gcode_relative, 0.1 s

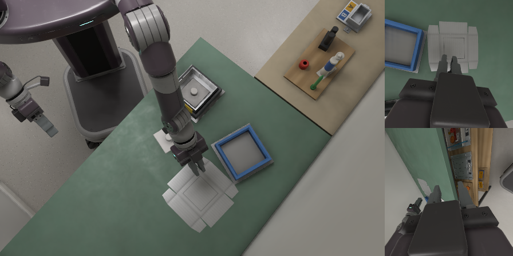R 376 -142 114, 62 28 -74, -66 -32 -68, 43. L 641 253 103, 55 12 -82, 27 -96 4, 12. Base. Camera 818 149 1314, -24 10 -96, 32 95 2

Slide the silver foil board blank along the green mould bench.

T1 G91 G1 X1.1 Y-0.7 Z-6.1 A2.0 B-3.9 C0.6 S40.0
T2 G91 G1 X13.1 Y-1.8 Z-8.9 A4.2 B-1.7 C-5.7 S8.0
